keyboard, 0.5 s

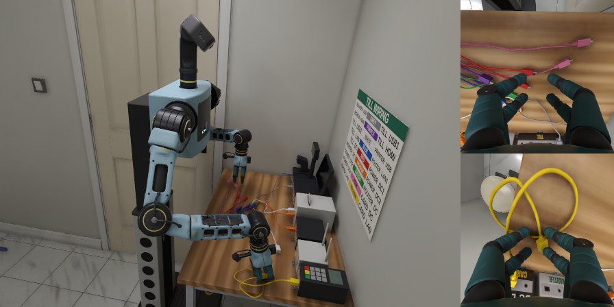R 156 772 709, 18 98 4, -21 0 98, 20, tips 19 -19 131, 19 18 130, -19 17 130, -19 -17 130. L 88 700 1250, 0 100 0, 16 0 99, 31, tips 18 23 131, 19 -24 131, -19 -23 131, -19 23 131. Base. Camera 798, 2 41 91, 100 -6 0

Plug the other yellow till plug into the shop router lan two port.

R> a1 f1 s1 e2 l2 z4 L> x1
